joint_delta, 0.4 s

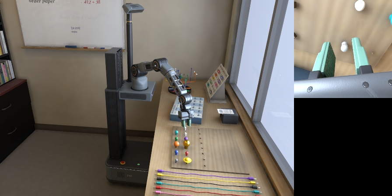R joints 47 62 65 -4 42 17, 479 -456 56, 9 -17 -98, -87 -49 0, 32. Torso joints 573. Base. Camera 423 -1931 896, -14 90 -40, 99 15 1

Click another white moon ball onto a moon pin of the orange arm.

R499508501499491502500 B500500500
